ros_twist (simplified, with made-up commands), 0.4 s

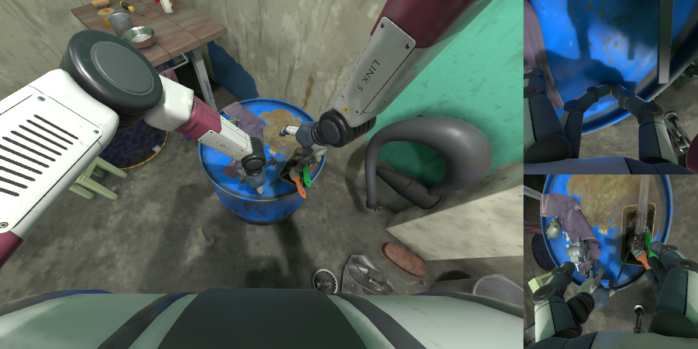R 671 -115 221, 46 16 -87, -41 -84 -36, 109, tips 0 -64 145, 23 63 147, 0 62 147, -23 62 147. L 616 29 19, 0 0 -100, -85 -53 0, 0, tips 0 10 145, 23 -93 137, 0 -7 146, -23 -96 135. Camera 329 0 665, 47 0 -88, 1 -100 0

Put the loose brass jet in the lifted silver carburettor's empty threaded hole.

right_twist: {linear: {x: 0.000, y: 0.000, z: 0.000}, angular: {x: 0.00, y: 0.00, z: 0.00}}
right_gripper: {position: 0.109}
right_thumb: {thumb_x: 0.000, thumb_y: 0.000, thumb_z: 0.000}
right_index: {index_x: 0.000, index_y: 0.000, index_z: 0.000}
right_middle: {middle_x: 0.000, middle_y: 0.000, middle_z: 0.000}
right_ring: {ring_x: 0.000, ring_y: 0.000, ring_z: 0.000}
left_twist: {linear: {x: 0.010, y: 0.003, z: 0.000}, angular: {x: 0.00, y: 0.00, z: 0.43}}
left_gripper: {position: 0.000}
left_thumb: {thumb_x: 0.000, thumb_y: 0.000, thumb_z: 0.000}
left_index: {index_x: 0.000, index_y: 0.000, index_z: 0.000}
left_middle: {middle_x: 0.000, middle_y: 0.000, middle_z: 0.000}
left_ring: {ring_x: 0.000, ring_y: 0.003, ring_z: 0.001}
